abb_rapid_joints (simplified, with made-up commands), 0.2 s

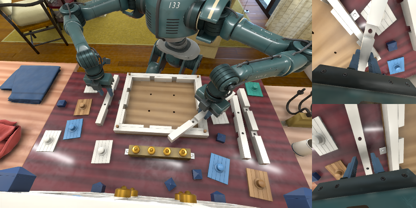R joints 89 24 -93 88 -90 86 -143, 490 -80 54, -1 0 -100, -44 90 0, 38. L joints 79 82 -76 121 90 -93 18, 359 363 92, 1 0 -100, 35 94 0, 23. Torso joints 333. Base. Camera 691 362 599, -44 -32 -84, -56 83 -2
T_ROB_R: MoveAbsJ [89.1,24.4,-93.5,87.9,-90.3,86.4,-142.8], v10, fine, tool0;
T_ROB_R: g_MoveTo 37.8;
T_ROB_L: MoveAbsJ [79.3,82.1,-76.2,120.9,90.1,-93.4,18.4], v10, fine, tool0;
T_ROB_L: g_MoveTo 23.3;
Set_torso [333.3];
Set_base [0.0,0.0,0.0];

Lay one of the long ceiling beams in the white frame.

T_ROB_L: MoveAbsJ [83.9,71.8,-80.5,121.3,90.0,-93.5,14.6], v400, fine, tool0;
T_ROB_L: g_MoveTo 0.0;
